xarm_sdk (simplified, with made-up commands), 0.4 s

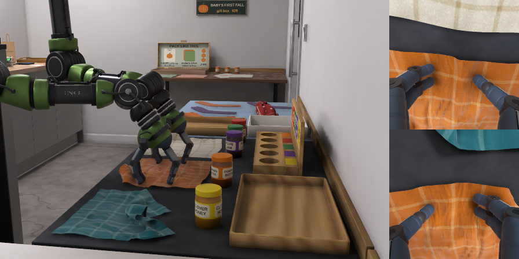R 482 -94 17, -1 0 -100, -100 -1 1, 61, tips 0 -40 145, 12 38 147, -12 38 147. L 480 98 17, -1 0 -100, 100 1 -1, 60, tips 0 39 145, 12 -39 146, -12 -38 147. Base. Camera 788 -1188 399, -18 96 -21, 98 18 0
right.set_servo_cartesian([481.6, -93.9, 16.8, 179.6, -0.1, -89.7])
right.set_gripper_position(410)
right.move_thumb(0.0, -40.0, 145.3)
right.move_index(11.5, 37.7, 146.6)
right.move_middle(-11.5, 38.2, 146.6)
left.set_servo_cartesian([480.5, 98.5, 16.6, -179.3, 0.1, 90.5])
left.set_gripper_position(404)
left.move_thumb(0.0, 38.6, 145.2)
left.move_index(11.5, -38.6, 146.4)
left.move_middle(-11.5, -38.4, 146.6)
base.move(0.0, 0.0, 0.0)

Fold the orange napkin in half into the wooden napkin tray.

right.set_servo_cartesian([481.1, -94.3, 13.9, 179.4, -0.2, -89.7])
right.set_gripper_position(250)
right.move_thumb(0.0, -26.1, 143.8)
right.move_index(11.5, 26.3, 146.0)
right.move_middle(-11.5, 27.0, 146.0)
left.set_servo_cartesian([479.8, 99.0, 13.7, -179.2, 0.1, 90.6])
left.set_gripper_position(287)
left.move_thumb(0.0, 29.1, 144.2)
left.move_index(11.5, -31.1, 145.4)
left.move_middle(-11.5, -30.8, 145.6)
base.move(0.1, -0.1, 0.0)
